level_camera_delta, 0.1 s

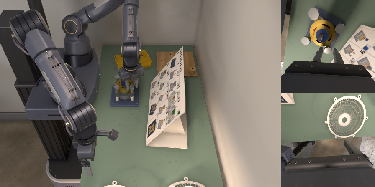R -171 830 485, 0 100 0, 0 0 -100, 110. L -48 968 967, 0 100 0, 93 0 36, 35. Base. Camera 1086, 0 73 69, 100 0 0

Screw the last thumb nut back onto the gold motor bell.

R500500500500500500500 L500471500500498500500 B500500500
